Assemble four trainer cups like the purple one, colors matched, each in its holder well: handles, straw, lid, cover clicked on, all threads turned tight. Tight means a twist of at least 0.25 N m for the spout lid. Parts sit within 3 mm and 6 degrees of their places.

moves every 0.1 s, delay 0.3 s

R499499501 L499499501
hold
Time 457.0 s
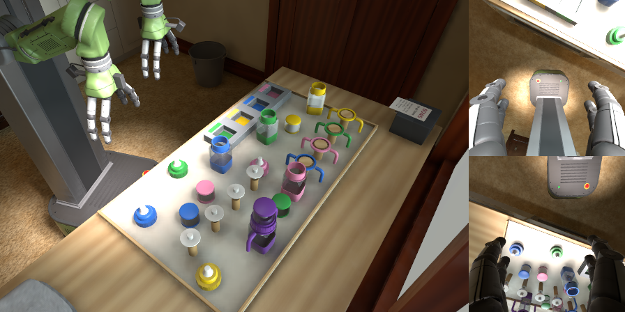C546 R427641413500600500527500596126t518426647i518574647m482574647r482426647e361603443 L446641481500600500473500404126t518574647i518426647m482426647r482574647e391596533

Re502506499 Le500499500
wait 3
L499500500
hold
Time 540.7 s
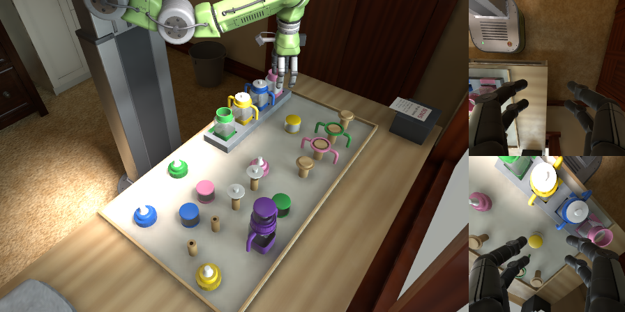C546 R540648469500600500496500600062t518461646i518539646m482539646r482462646e464600463 L556646562500600500562500579062t518539646i518461646m482461646r482539647e484597538

R522494464499518499500
R522490464500518499500
R522485464500518499500
R521481465499518499500
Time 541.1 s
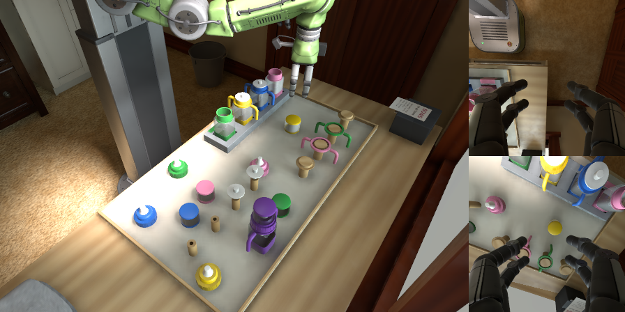C546 R552645450499600500527500596062t518461646i518539646m482539646r482461646e476592455 L556646562500600500562500579062t518539646i518461646m482461646r482539647e484597538

R519479468500516499500
R516478473500513499500
R511481480499510499500
R507485486500507500500
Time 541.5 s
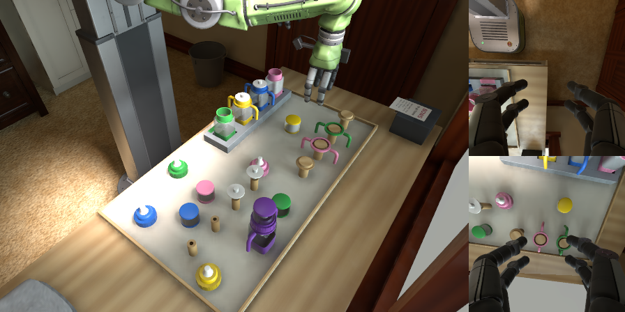C546 R561639437499600500549500587062t518461646i518539646m482539646r482461646e483583449 L556646562500600500562500579062t518539646i518461646m482461646r482539647e484597538

R504490492500504500500
R501493495500502499500
R499497498500501499500
hold
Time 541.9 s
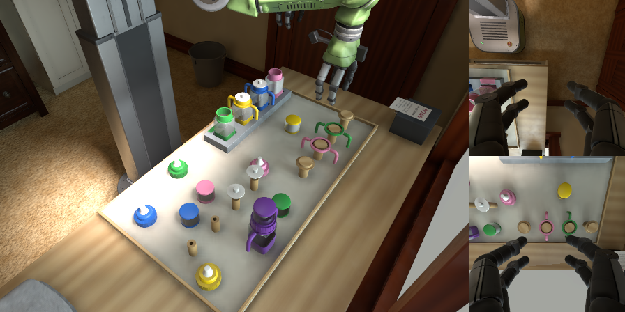C546 R566631428499600500561500579062t518461646i518539646m482539646r482461646e490571444 L556646562500600500562500579062t518539646i518461646m482461646r482539647e484597538

hold
hold
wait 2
R497499501
hold
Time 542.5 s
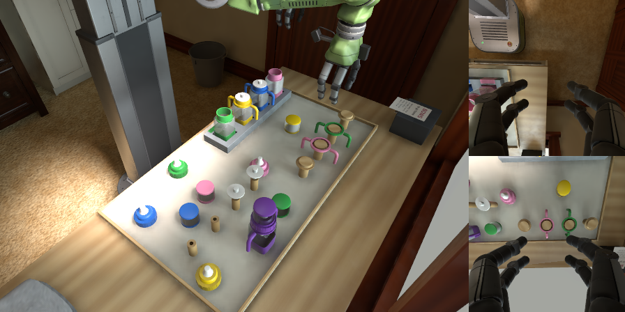C546 R567631428500600500562500579062t518461646i518539646m482539646r482461646e490569443 L556646562500600500562500579062t518539646i518461646m482461646r482539647e484597538

hold
hold
R498500499 L498500500
R498504499e501502500 L498504500e500505500
R498510500e501508500 L499511500e501512500
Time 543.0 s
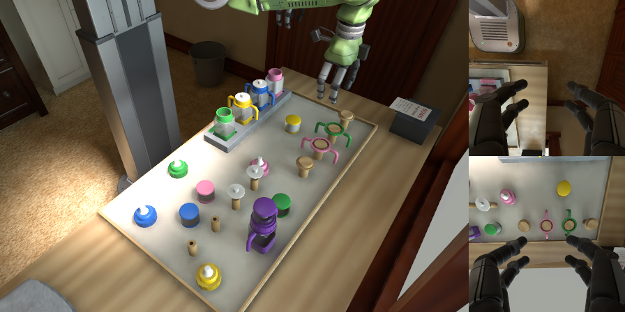C546 R567631428500600500562500579062t518461646i518539646m482539646r482461646e490569443 L556646562500600500562500579062t518539646i518461646m482461646r482539647e484597538

R497517500e501514500 L499517500e501516500
R498520500e501515500 L499520499e500517500
R498519500e501515500 L499519499e500518500
R498515500e501515500 L498516500e500517500
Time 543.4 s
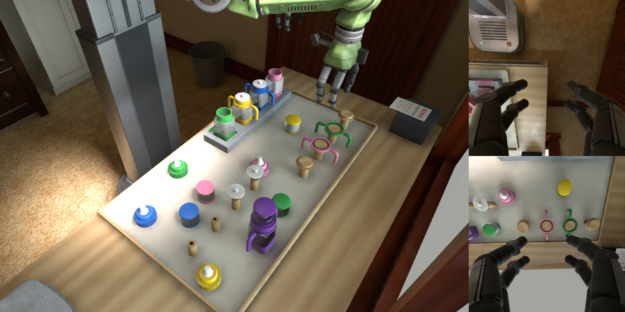C546 R566634428500600500562500579062t518461646i518539646m482539646r482461646e490571443 L556649563500600500562500579062t518539646i518461646m482461646r482539647e483599538

R498514500e501515500 L498514501e500516500
R498514500e501515500 L498514500e501516500
R498515500e501515500 L499515500e501517500
R498516500e501515500 L499516500e501517500
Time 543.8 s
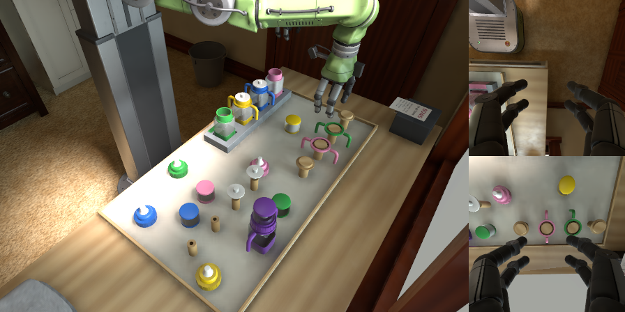C546 R567643428500600500562500579062t518461646i518539646m482539646r482461646e490578443 L555658562500600500562500579062t518539646i518461646m482461646r482539647e483607538

R498517500e501515500 L499516500e500517500
R498515500e501515500 L499515500e500516500
R497514500e501515500 L499515500e501517500
R497514500e501514500 L498514500e501516500
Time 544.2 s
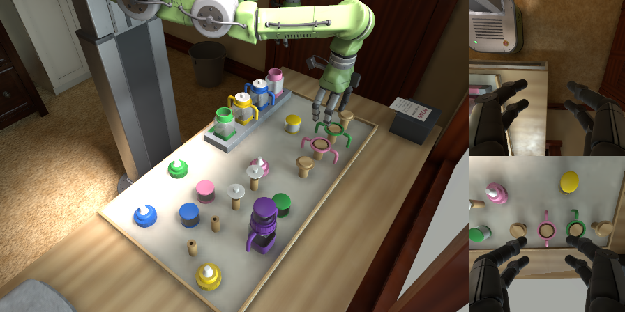C546 R567651428500600500562500579062t518461646i518539646m482539646r482461646e490588443 L555666563500600500562501579062t518539646i518461646m482461646r482539647e483616538

R498514500e501513500 L499513500e500514500
R498514500e502513500 L499514499e500514500
R498513500e501513500 L499514499e500515500
R498512500e501513500 L499512500e500514500
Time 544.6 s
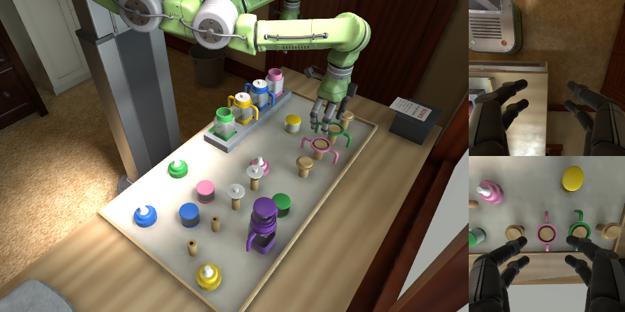C546 R566657428500600500562500579062t518461646i518539646m482539646r482461646e490593443 L555672563500600500562500579062t518539646i518461646m482461646r482539647e483622538

R498512500e501513500 L499512500e500514500
R498513500e501513500 L498513500e500514500
R498513500e501513500 L499513500e500514500
R498513500e501513500 L499513500e501514500
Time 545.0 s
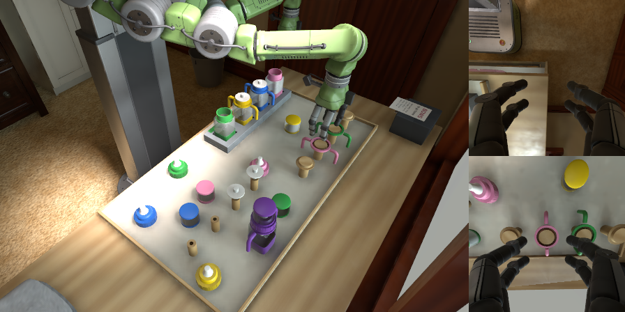C546 R566663428500600500562500579062t518461646i518539646m482539646r482461646e490599443 L556678562500600500562500579062t518539646i518461646m482461646r482539647e483628538

R498513500e501513500 L499513500e500515500
R498513500e501513500 L499514500e500515500
R498512500e502513499 L499512500e501514501
R498508500e502512499 L499507500e501512501
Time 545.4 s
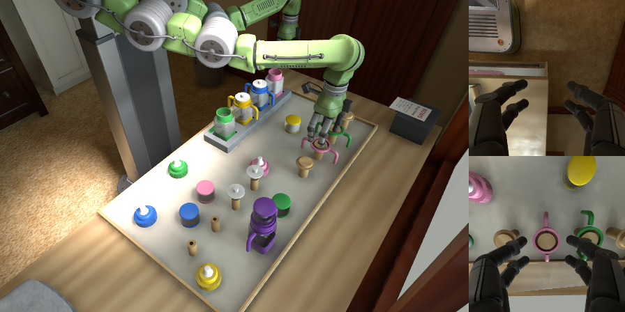C546 R566670428500600500562500579062t518461646i518539646m482539646r482461646e490607443 L555685562500600500562500579062t518539646i518461646m482461646r482539647e483635538

Re501505500
Re501500499 Le501501500
hold
hold
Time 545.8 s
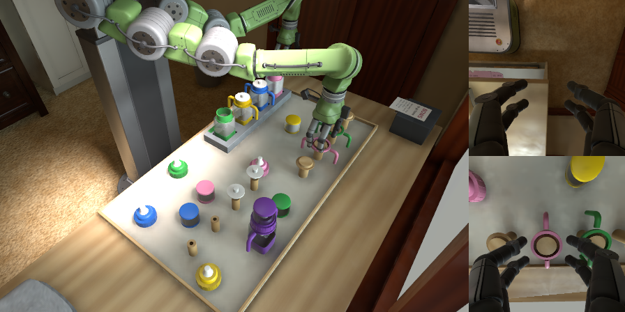C546 R566674428500600500562500579062t518461646i518539646m482539646r482461646e490612443 L556689563500600500562500579062t518539646i518461646m482461646r482539647e484640538

hold
R498505499
R498511499
R498510500
R499506500
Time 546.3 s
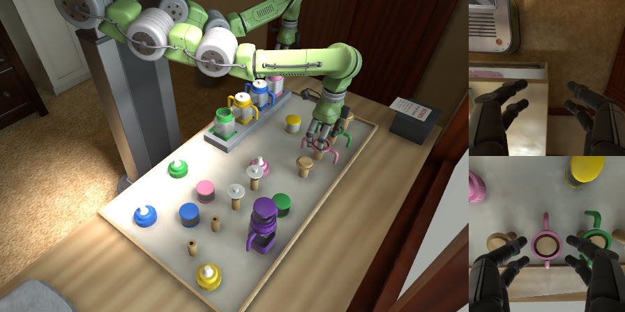C546 R566674428500600500562500579062t518461646i518539646m482539646r482461646e490612443 L556689563500600500562500579062t518539646i518461646m482461646r482539647e484640538

R498504500
R498501500
R498500500
hold
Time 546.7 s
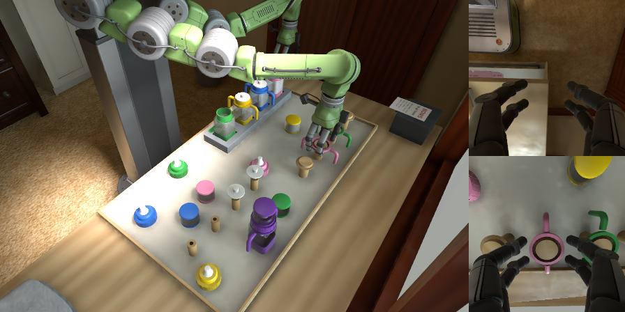C546 R566678428500600500562500579062t518461646i518539646m482539646r482461646e490612443 L556689562500600500562500579062t518539646i518461646m482461646r482539647e484640538

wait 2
Rt500506500i500494500m500494500r500505500
Rt500511500i500489500m500489500r500511500
Rt500512500i500488500m500488500r500512500
Rt500511500i500488500m500489500r500512500
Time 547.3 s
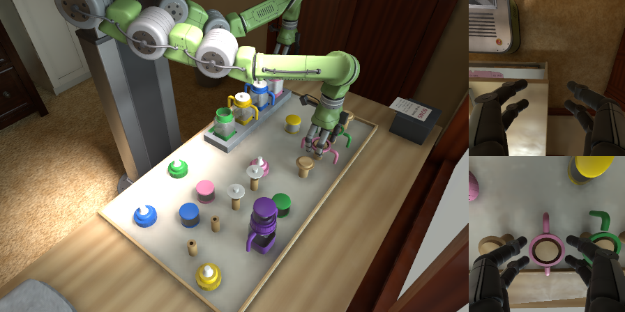C546 R566679428500600500562500579061t518461646i518539646m482539646r482462646e490613443 L556689563500600500562500579062t518539646i518461646m482461646r482539647e484640538

Rt500502499i500496499m500496499r500503499
Rt500507497i500488496m500488496r500510497
Rt500513496i500480494m500480494r500517495
Rt500514496r500519495
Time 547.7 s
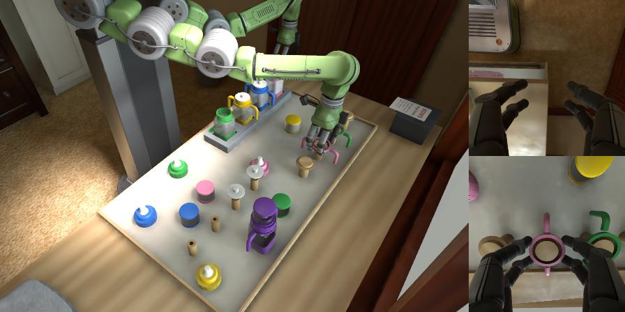C546 R566679428500600500562500579044t519471647i518531647m482531647r482470647e490613443 L556689563500600500562500579062t518539646i518461646m482461646r482539647e484640538

Ri500482495
R498498500
R498496500
R498493500
R498488501
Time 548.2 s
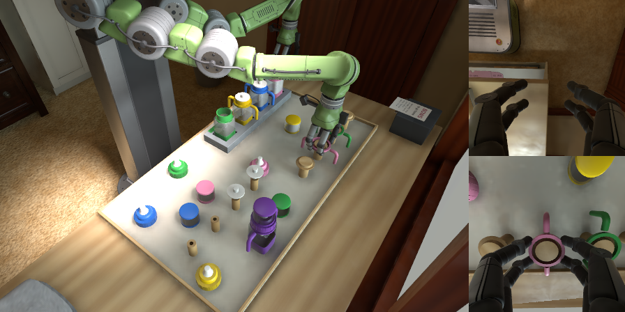C546 R566679428500600500562500579042t519471646i518529646m482529646r482470646e490613443 L556689563500600500562500579062t518539646i518461646m482461646r482539647e484640538

R498480502
R496471506
R494464511
R490463520
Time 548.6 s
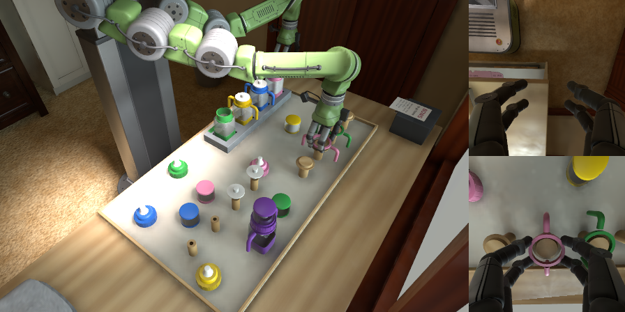C546 R566675428500600500562500579042t519471646i518529646m482529646r482470646e490613443 L556689562500600500562500579062t518539646i518461646m482461646r482539647e484640538

R487464529500500501500
R485469537
R483474541
R482481544
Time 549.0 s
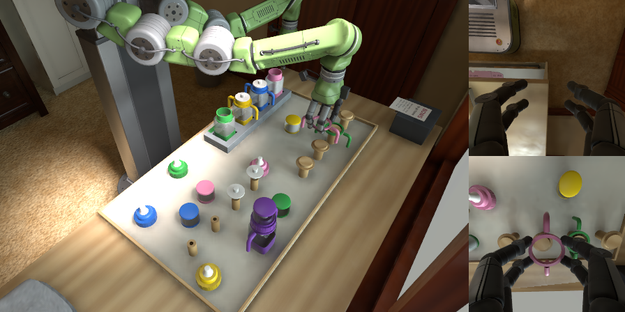C546 R563658436501600500562500579042t519471646i518529646m482529646r482470646e488612447 L556689562500600500562501579062t518539646i518461646m482461646r482539647e484640538

R481486546
R481490547
R481492547
R481494547500499501500
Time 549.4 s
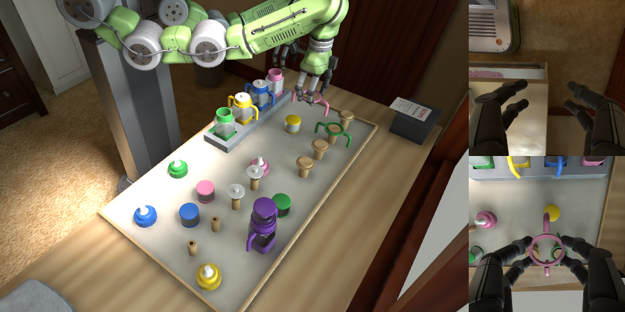C546 R556649455501600500562500579042t519471646i518529646m482529646r482470646e483612457 L556689563500600500562501579062t518539646i518461646m482461646r482539647e484640538

R481496547
R481498547
R481499547
R481503546
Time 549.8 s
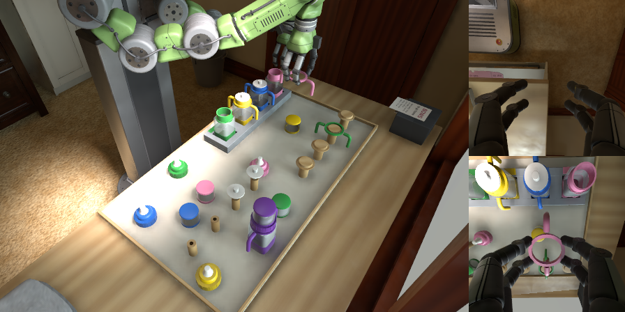C546 R549647476500600499561500579042t519471646i518529646m482529646r482470646e477612467 L556689563500600500562501579062t518539646i518461646m482461646r482539647e484640538

R481507545
R484515538
R488523527501499500500
R493526515
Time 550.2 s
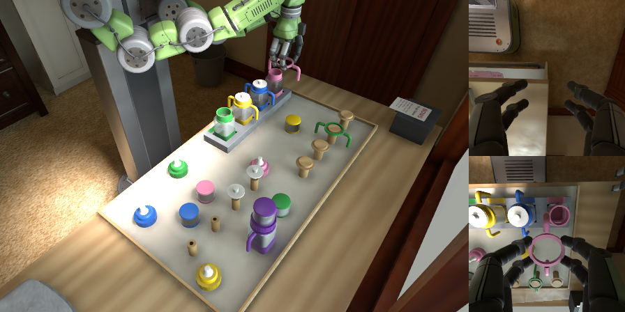C546 R542648494500600499561501579042t519471646i518529646m482529646r482470646e473612474 L556689563500600500562500579062t518539646i518461646m482461646r482539647e484640538

R496522506
R498516502
R498509500
R498504500
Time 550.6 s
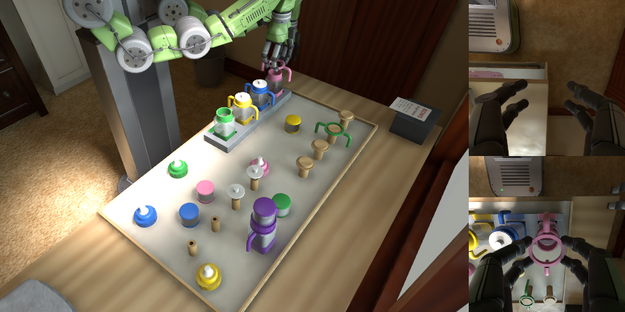C546 R538659505500600500561500579042t519471646i518529646m482529646r482470646e470623480 L556689563500600500562500579062t518539646i518461646m482461646r482539647e484640538

hold
hold
hold
hold
